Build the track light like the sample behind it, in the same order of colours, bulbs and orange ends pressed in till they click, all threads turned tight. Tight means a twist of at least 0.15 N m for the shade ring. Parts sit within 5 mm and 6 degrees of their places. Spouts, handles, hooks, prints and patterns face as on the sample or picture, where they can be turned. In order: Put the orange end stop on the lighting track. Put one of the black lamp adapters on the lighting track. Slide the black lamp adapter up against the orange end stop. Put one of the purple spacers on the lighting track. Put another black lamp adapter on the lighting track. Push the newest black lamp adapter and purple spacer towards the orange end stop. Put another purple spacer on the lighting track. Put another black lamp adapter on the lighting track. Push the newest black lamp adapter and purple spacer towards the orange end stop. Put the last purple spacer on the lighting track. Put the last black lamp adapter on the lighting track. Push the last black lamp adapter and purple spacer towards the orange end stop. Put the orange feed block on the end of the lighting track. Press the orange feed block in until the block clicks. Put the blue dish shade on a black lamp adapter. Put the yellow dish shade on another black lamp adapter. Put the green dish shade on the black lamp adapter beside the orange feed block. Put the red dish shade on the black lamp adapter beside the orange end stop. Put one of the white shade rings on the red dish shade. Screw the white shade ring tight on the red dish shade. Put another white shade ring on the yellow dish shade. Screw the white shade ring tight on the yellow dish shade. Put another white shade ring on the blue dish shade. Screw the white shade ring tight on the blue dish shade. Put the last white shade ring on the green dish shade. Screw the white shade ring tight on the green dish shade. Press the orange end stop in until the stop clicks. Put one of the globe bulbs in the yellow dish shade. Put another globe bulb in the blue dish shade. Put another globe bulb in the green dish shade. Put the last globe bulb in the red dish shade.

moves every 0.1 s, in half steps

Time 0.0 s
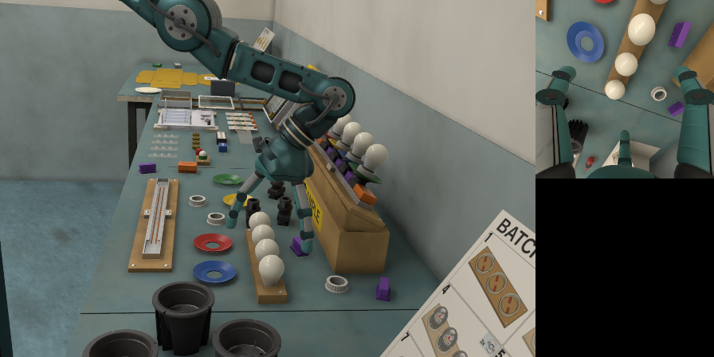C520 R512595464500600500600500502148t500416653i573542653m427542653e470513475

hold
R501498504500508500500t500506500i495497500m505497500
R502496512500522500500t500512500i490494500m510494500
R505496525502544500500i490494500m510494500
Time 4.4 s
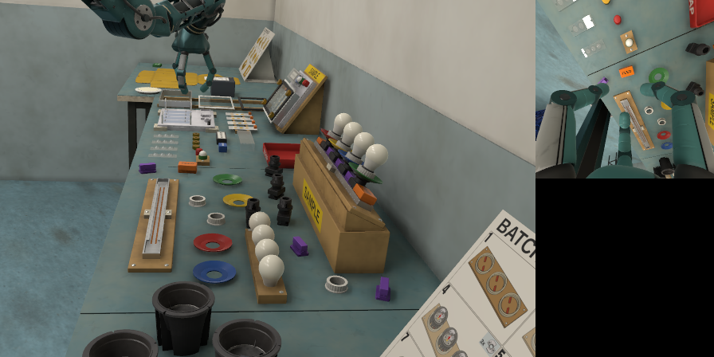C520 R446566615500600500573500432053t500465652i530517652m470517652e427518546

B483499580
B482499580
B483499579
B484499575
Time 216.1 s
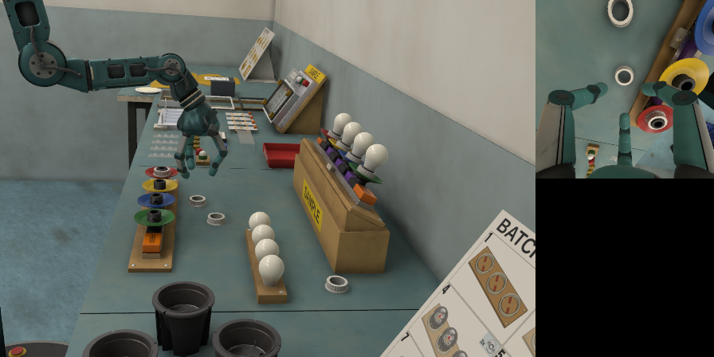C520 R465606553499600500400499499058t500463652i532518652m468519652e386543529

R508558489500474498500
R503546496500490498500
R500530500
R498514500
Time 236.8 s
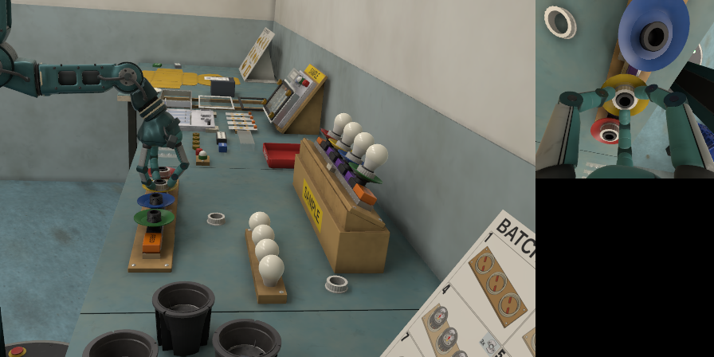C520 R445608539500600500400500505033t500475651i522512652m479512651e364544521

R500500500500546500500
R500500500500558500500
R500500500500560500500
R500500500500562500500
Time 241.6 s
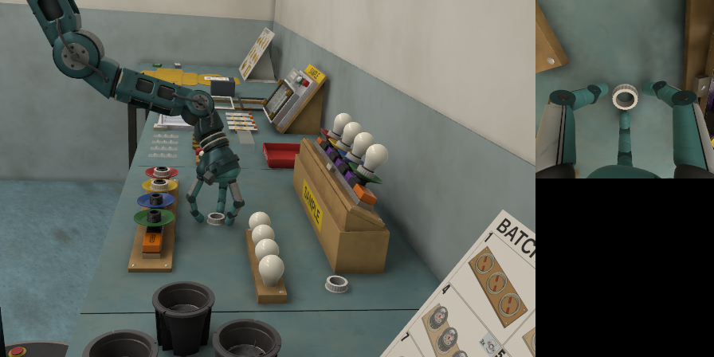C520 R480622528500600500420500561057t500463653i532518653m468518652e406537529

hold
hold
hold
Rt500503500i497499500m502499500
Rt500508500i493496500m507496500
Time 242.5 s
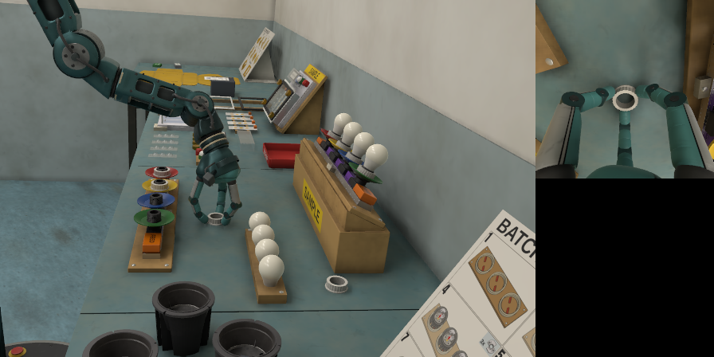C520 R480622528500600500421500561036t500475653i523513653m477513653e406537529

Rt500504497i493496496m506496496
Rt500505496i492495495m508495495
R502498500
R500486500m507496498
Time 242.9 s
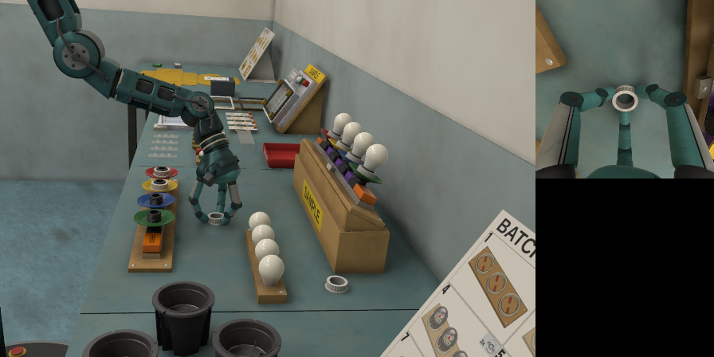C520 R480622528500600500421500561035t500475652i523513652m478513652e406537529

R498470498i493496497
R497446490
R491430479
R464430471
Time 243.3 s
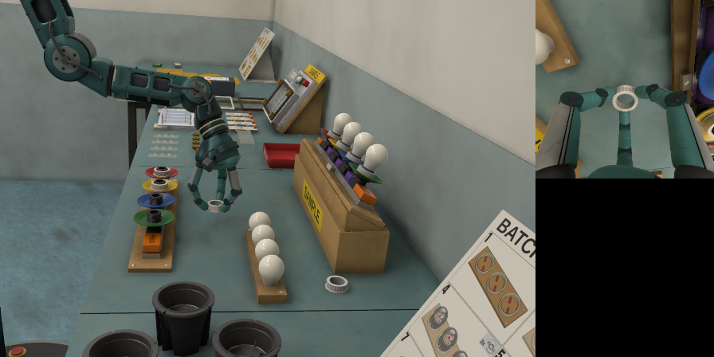C520 R479611525500600500421500561035t500475652i523513652m477513652e401539527

R434440469
R403450470
R384462476
R390480481
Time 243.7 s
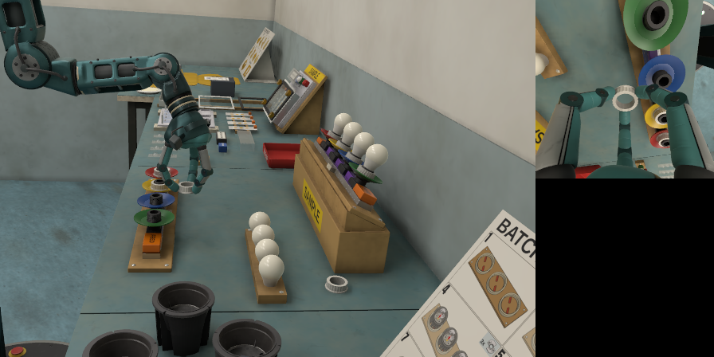C520 R460600520501600500420500561035t500475652i523513652m477513652e380544524

R411498484
R447510491
R478516497
R496512499
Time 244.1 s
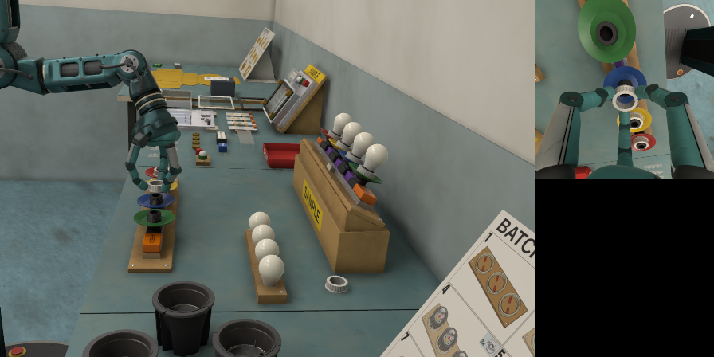C520 R448601518500600500421500561035t500475652i523513652m477513652e368544523

hold
hold
hold
hold
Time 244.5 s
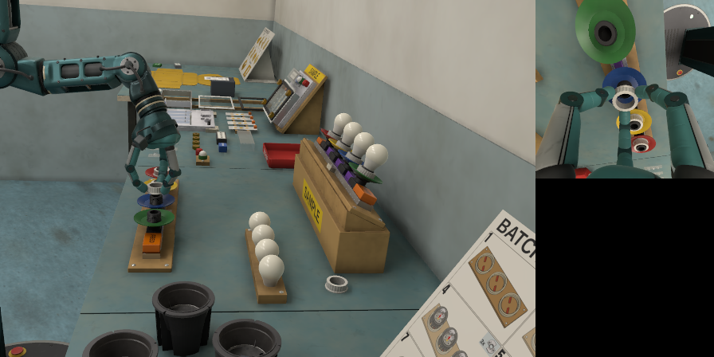C520 R447602518500600500421500561035t500475652i523513652m477513652e368544523

hold
hold
R500508498
R501514496498500500500
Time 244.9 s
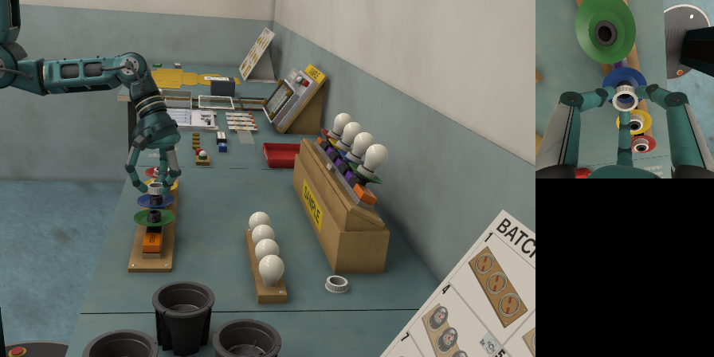C520 R448602518500600500420500561035t500475652i523513652m477513652e368544523

R499516496
R500518498
R500518498
R500516500500506500500
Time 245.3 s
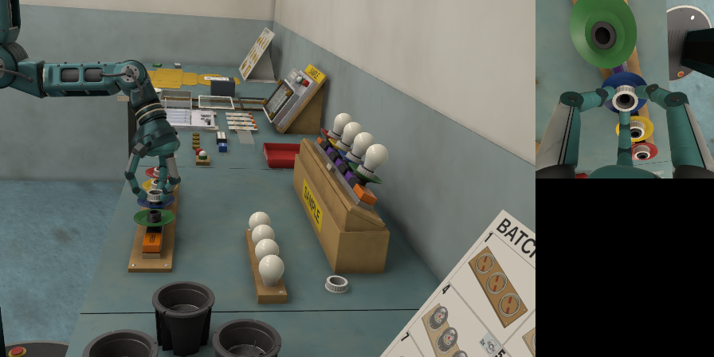C520 R448606517500600499421500561035t500475652i523513652m477513652e368544523

R500510500500538500500m507495496
R498504500500574500500
R498504500500592500500
R500504500500596500500
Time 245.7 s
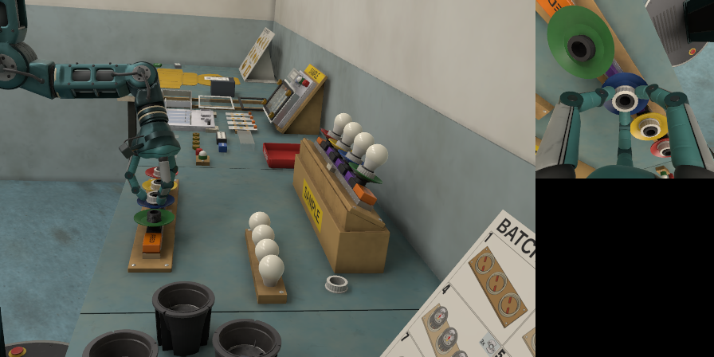C520 R448607517501600500454501589034t500475652i522513652m478513651e374544524

R500502500500596502500
R498502500500590502500
R498502500500558502500
R498502500500524502500
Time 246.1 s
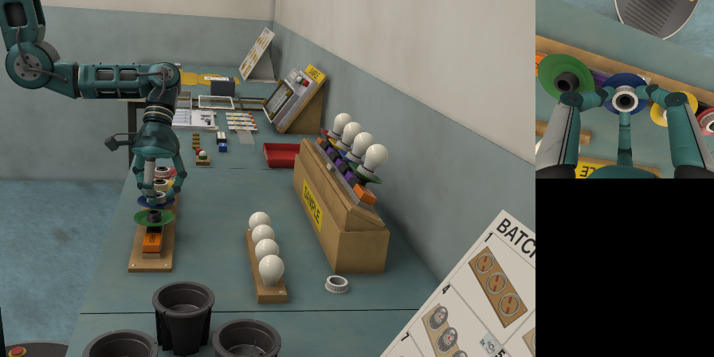C520 R448607517500600499510501599035t500475652i522513652m478513651e384543525

hold
R498502500500500500500
Rt500504499i495497498m505496498
R500500500t500501500i498499500m502499500
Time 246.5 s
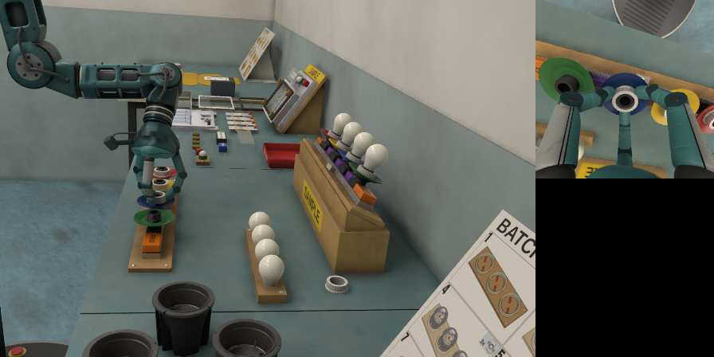C520 R448607517500600499513501599035t500475652i523513652m477513651e385543525

R500496500500500502500t500499500i501500500m499500500
Rt500499500i501501500m499501500
R500498500500500502500t500498500i502501500m498501500
R500498500499500504500t500498500m498501500
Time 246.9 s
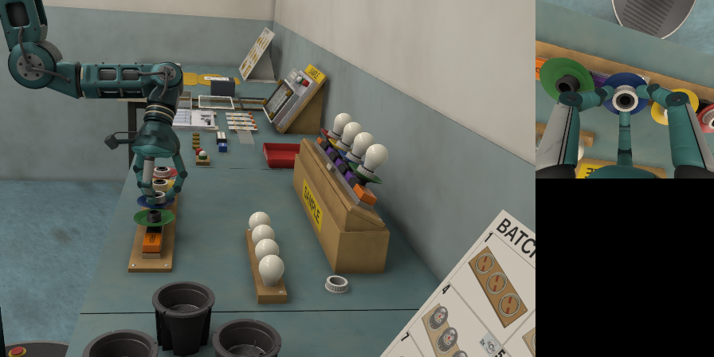C520 R448607517499600499513501599038t500473652i524514652m476514652e385543525

R500496500t500494500i505503500m495503500
R500496500497500504500t500488500i510506500m490506500
R498496500497500506500
R498496500497500508500t500492500m494504501
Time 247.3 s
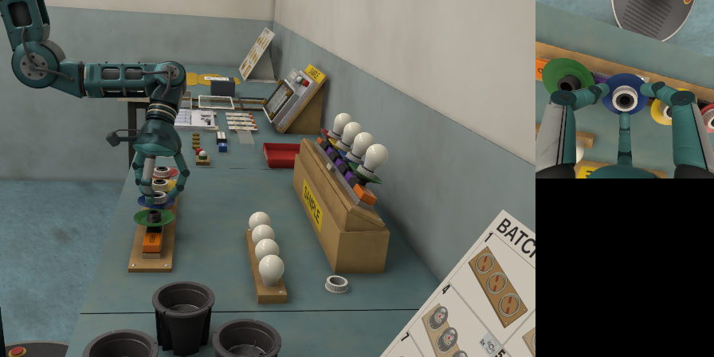C520 R447606517496600498513503599057t500463652i532518652m468519652e387543526

R496498497497500508500
R492498497497500508500
R488500496497500506500
R487500494
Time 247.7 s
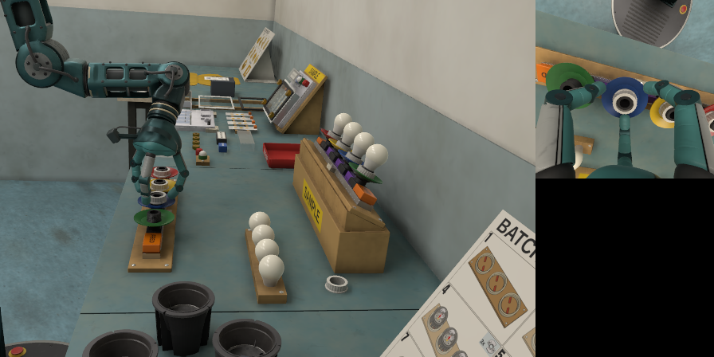C520 R446606516491599496513505599064t500460652i535520652m465520653e388543526

R485500490
R491500475
R493500461
R482500457
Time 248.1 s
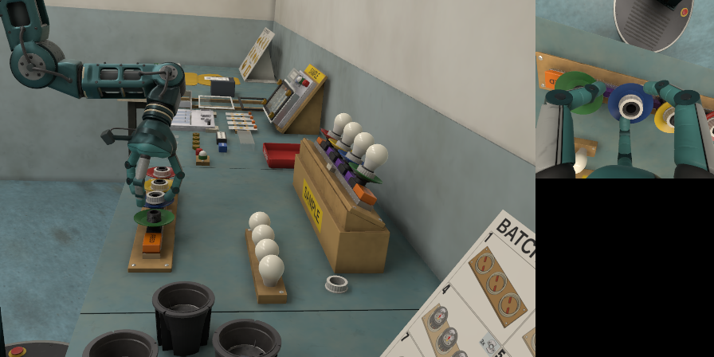C520 R444605512491599496512505599066t500460652i535520652m462522653e386543525

R466500467
R456500486m504497499
R451500507m505497499
R455500532500498502500m506496498
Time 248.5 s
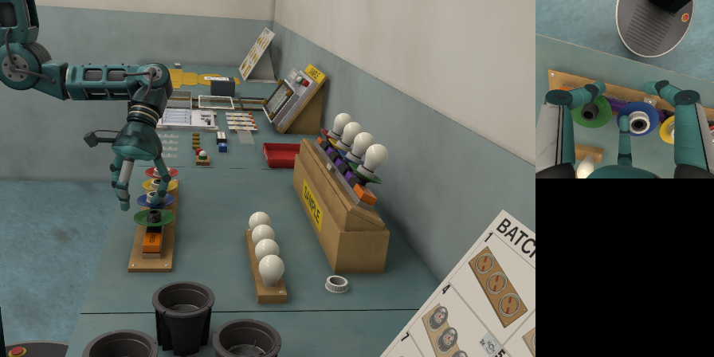C520 R436605507491599495513506599065t500460652i535520652m464521653e378544524

R469500550
R494502558
R515504553m498501501
R536504533m497502501
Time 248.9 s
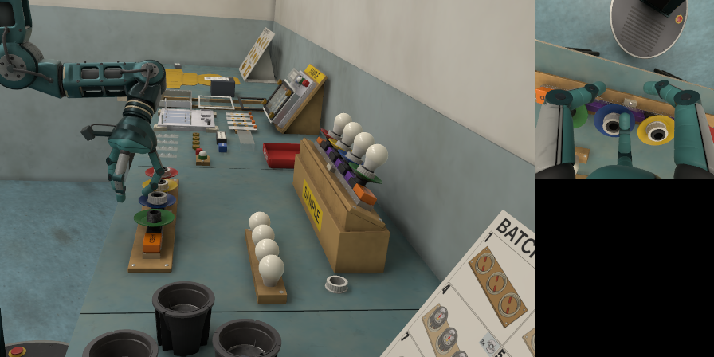C520 R434606518491599495512506599061t500460652i535520652m469518651e377544525

R545502512m497502501
R546500486m497502501
R543500466m495503501
R527500449m497502501
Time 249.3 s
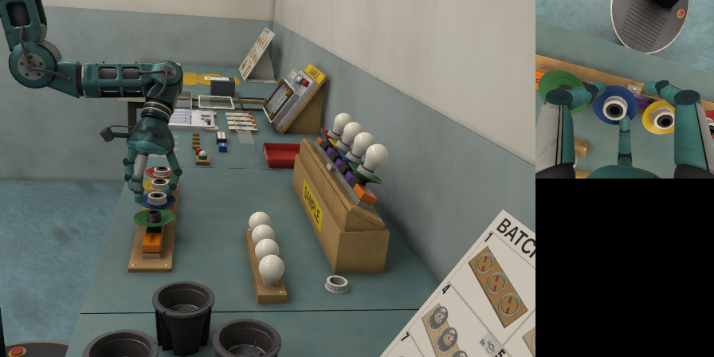C520 R443606517490599495512506599066t500460652i535520652m463522653e386543526

R505502446
R482500453m503499500
R464498467m504498500
R455498488
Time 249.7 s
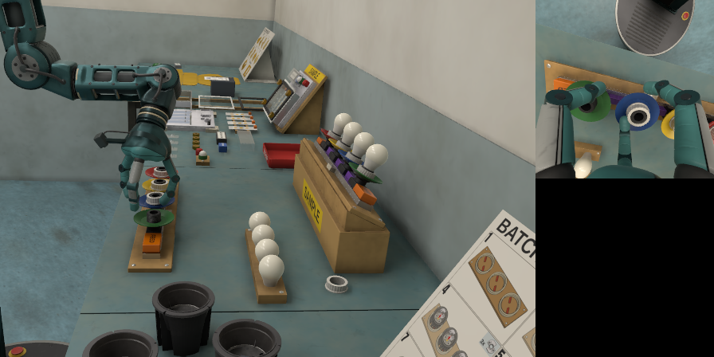C520 R441606508490599496512505599067t500460652i535520652m461523653e383544524

R452500509m506497499
R457502532m507496499
R471502548
R494502556
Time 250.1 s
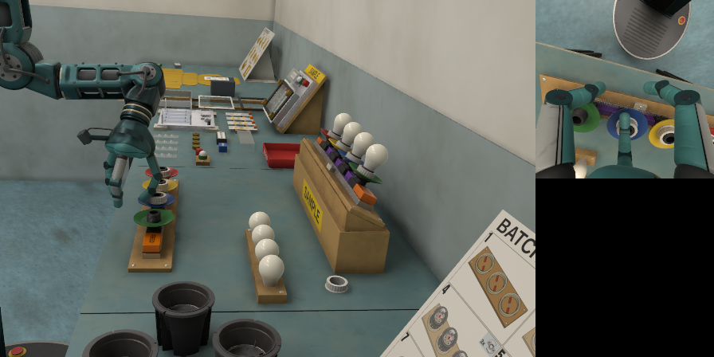C520 R433606512491599495513506599061t500460652i535520652m469518652e375544524

R515502553m497502501
R533502535m496502501
R545502512m496502500
R546502486m496502500
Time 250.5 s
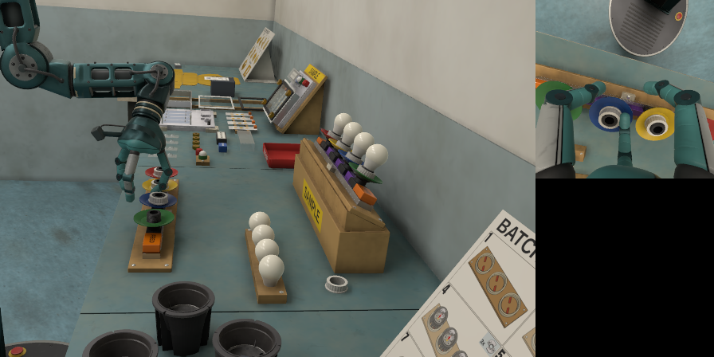C520 R438606520490599495512506599061t500460652i535520652m468518652e382544526

R543500466
R527500451m497502501
R505500446m501499500
R482498453m503499500
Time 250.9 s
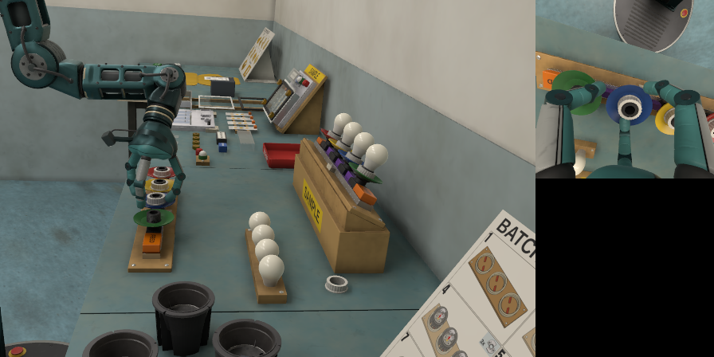C520 R444606512490599496512505599067t500460652i535520652m461522653e386543525

R464498467m504498500
R455498488m504497500
R450500509m506496499
R457500532m507496499
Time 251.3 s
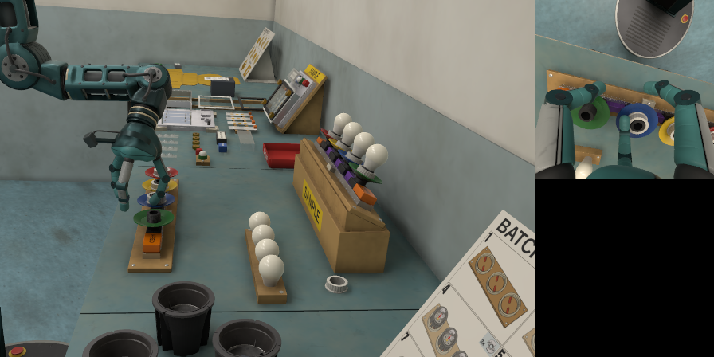C520 R436606508491599495513506599065t500460652i535520652m464521653e378544524

R473500549
R495502554
R515504551m498501500
R534502533m497502500
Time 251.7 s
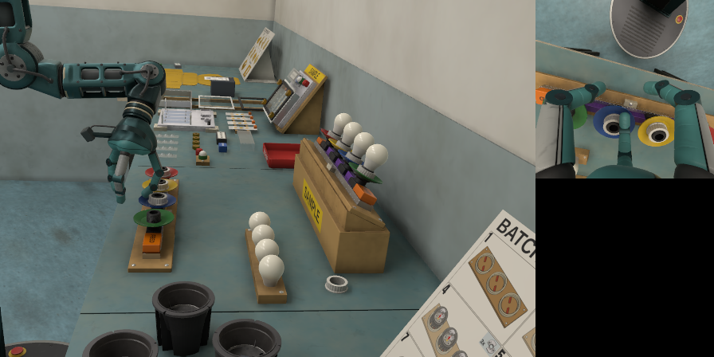C520 R434606518491599495512506599061t500460652i535520652m469518652e377544525

R545500512m496502500
R546500486
R543500470m495503501
R528500472m496502501
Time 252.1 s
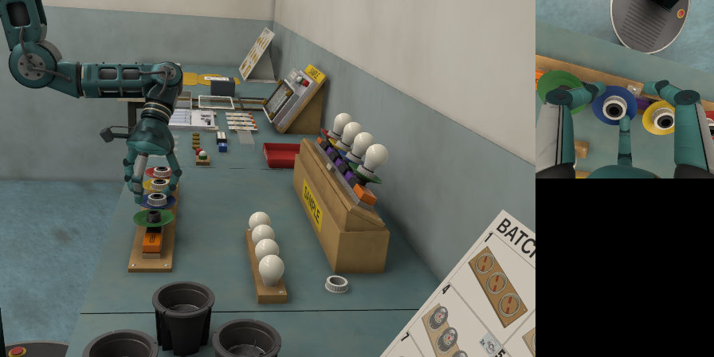C520 R443606517490599495512506599066t500460652i535520652m463521652e386543526

hold
Rm501499500
Rm502499500
Rm503498500
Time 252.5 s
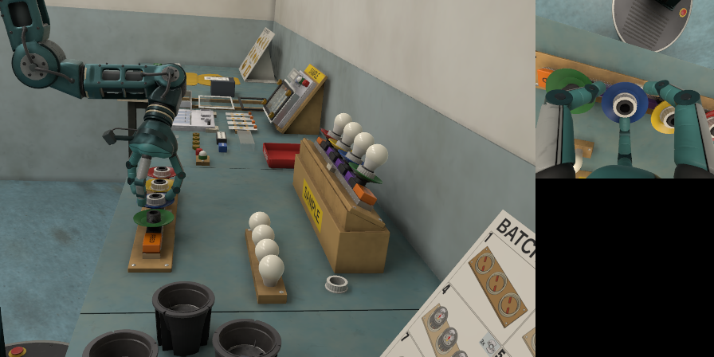C520 R444606515490599495512506599066t500460652i535520652m463522653e387543526

hold
Rm503498500
Rm503498500
R499500496
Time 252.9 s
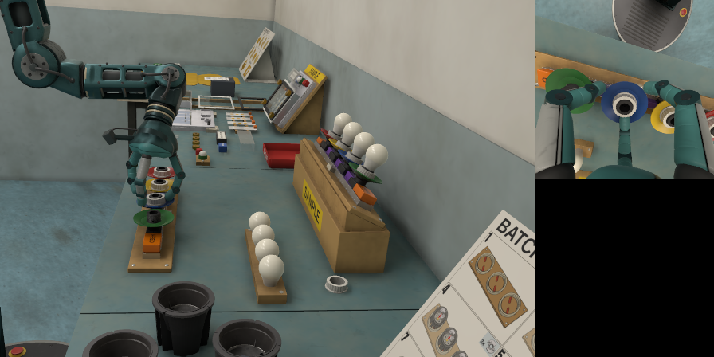C520 R444606515490599495512506599065t500460652i535520652m464521653e387543526

R499500482m503498499
R498500467m504498499
R489500462
R477498464m506497499
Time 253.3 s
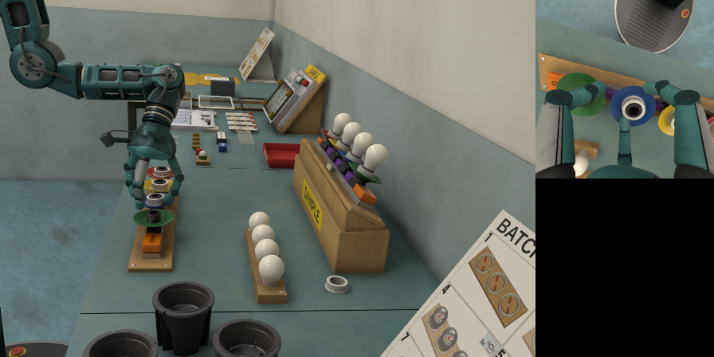C520 R444606510491599495512506599066t500460652i535520652m463522653e386543525

R465498477
R457498492m507496499
R456500510m507496499
R460500525
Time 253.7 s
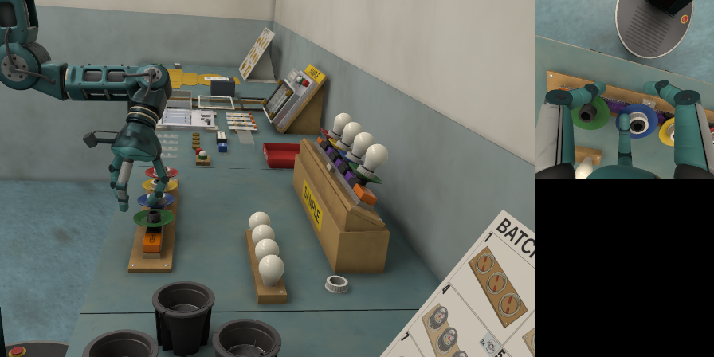C520 R436606508490599495513506599062t500460652i535520652m468519652e378544524

R475500537
R488500545m498501500
R504502543m496502500
R517502539
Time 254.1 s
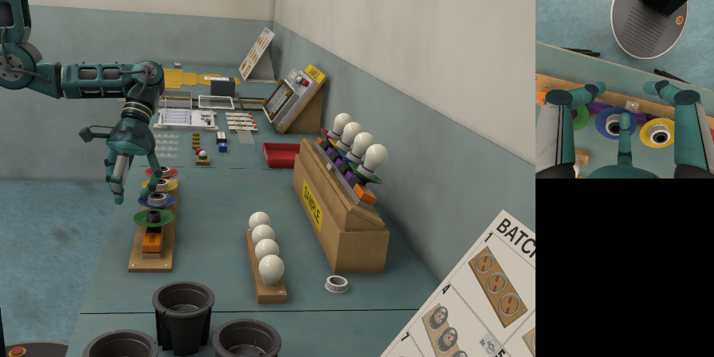C520 R433606516491599495512506599061t500460652i535520652m468518652e376544524

R529502526m497502501
R537500513m497502501
R539500495
R541500481
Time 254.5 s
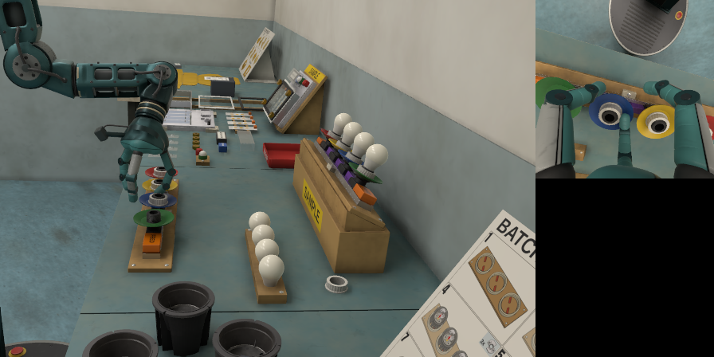C520 R439606519490599495512506599063t500460652i535520652m466519652e383543526

R537496481
R530492488500498498500
R521494497505480495500
R514498500508460489500
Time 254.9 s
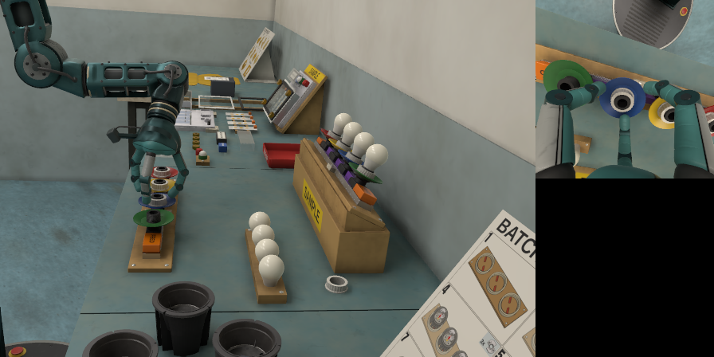C520 R446605517492600496506504600065t500460652i535520652m464521653e387543526

R508500501508442487500
R504500501507428491500
R502500500505420495500
R502502498502420498500
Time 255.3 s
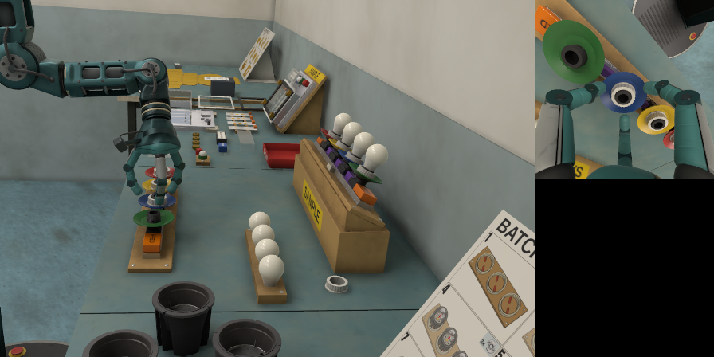C520 R448605517499600500458500591065t500460652i535520652m464521653e376544524

R500502500500420500500
R500500500500420500500
R498500500500420498500
R500498498500426498500
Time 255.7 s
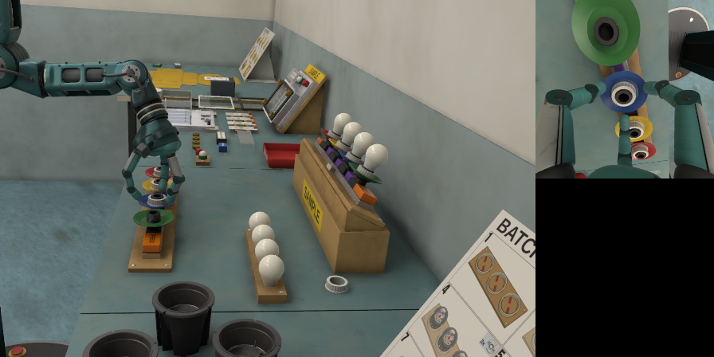C520 R448606517499600500415499552065t500460652i535520652m464521653e367544523

R500498498500448498500
R502500498500474498500
hold
hold
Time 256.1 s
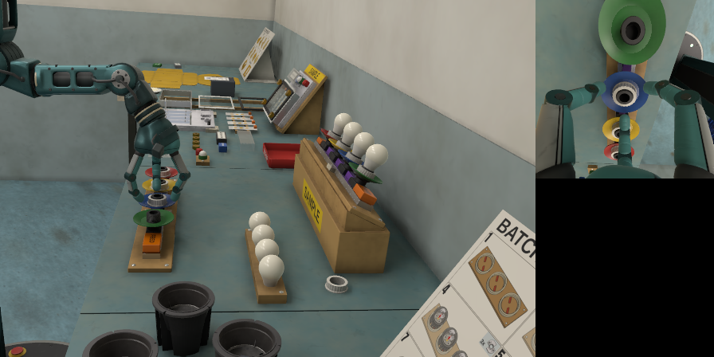C520 R448605517500600500405500530065t500460652i535520652m464521653e365544524

hold
hold
hold
R500504500t500505500i495497500m505497500
R500506500t500511500i491495500m510494500
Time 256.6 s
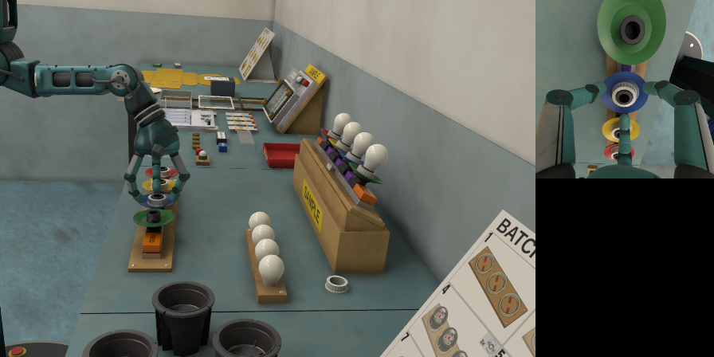C520 R448606517500600500405500530060t500462652i533519652m466520653e365544524

R500508500t500511500i490494500m511494500
R500508500t500511500i490494500m511494500
R500506500t500511500i490494500m511494500
R500504500t500506500i495497500m505497500
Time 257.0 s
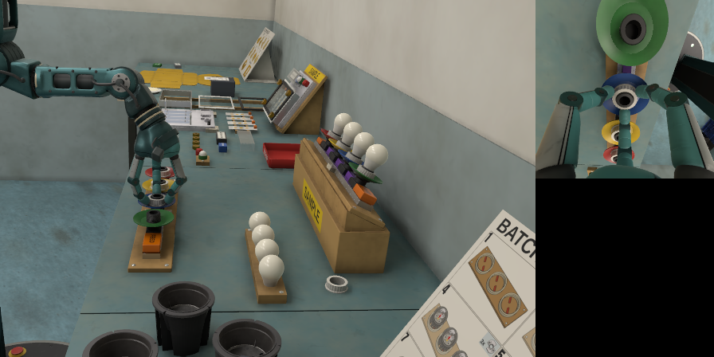C520 R448607517500600500405500530036t500474653i523513653m477513653e365544524

Rt500503498i494496497m506496497
R498504500t500510494i484491491m515491491
Rt500518491i477487486m523487486
R500502500500502500500
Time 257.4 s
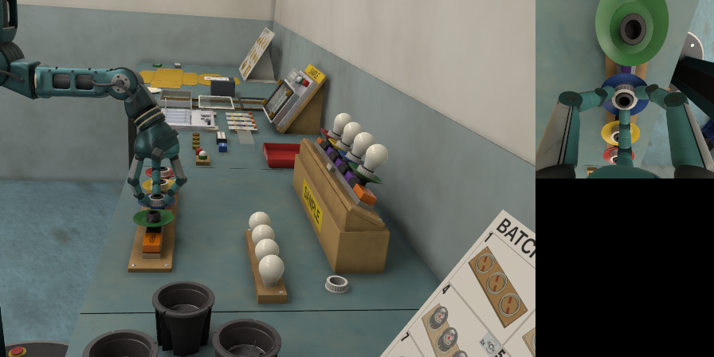C520 R448608517500600500405500530034t500474651i522513651m479512652e365544524

R500500500500522502500i479488488m521488488
R498500500500544502500t500516493
R500500500500554500500
R500500500500556500500
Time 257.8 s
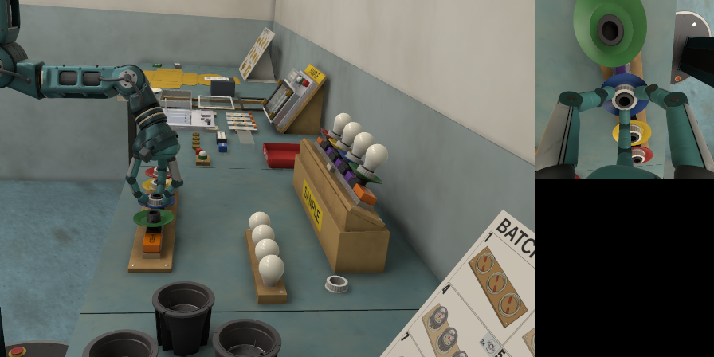C520 R448608517500600500418500557033t500475651i522512651m479512652e367544523

R500500500500558500500
R500500500500558500500
R500500500500556500500
R500500500500556500500
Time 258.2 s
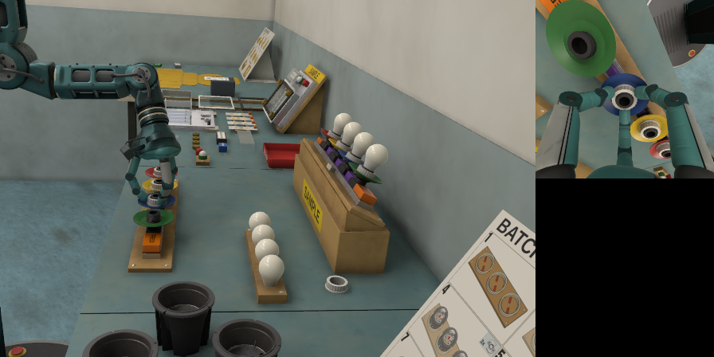C520 R448608517500600500449500586033t500475651i522512651m479512652e372544524

R500500500500556500500
R500500500500556500500
R500500500500556502500
R500500500500556502500
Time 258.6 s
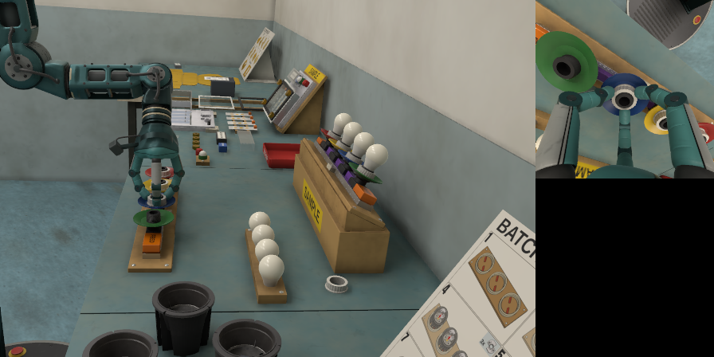C520 R448608517500600499487501599034t500474651i522512651m479512652e379544525

R500500500500542500500
R500500500500480500500
hold
Ri481488490
